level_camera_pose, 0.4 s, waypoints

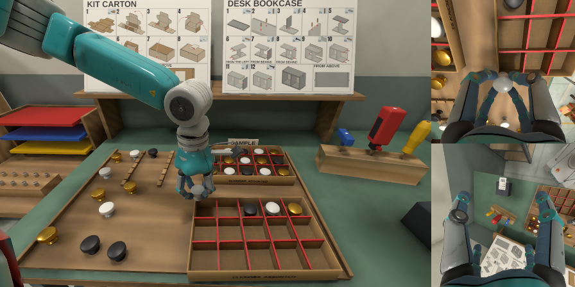R 287 -162 220, 42 91 -1, -72 34 60, 126, tips 0 -73 123, 72 0 123, 0 72 123, -72 0 123. L -43 318 301, 1 100 0, 71 -1 -70, 29, tips 0 21 123, 22 0 123, 0 -21 124, -21 0 123. Base. Head 37 32. Camera 407, 0 53 85, 100 0 0
R572459305542591499428534560126t500500500i500500500m500500500r500500500 L489579325501600500571499430029t500500500i500500500m500500500r500500500 B500500500 E500500

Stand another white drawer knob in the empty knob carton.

L506580322501600500571499430014t500493497i491500497m500510496r508500497 B499500500 E499500
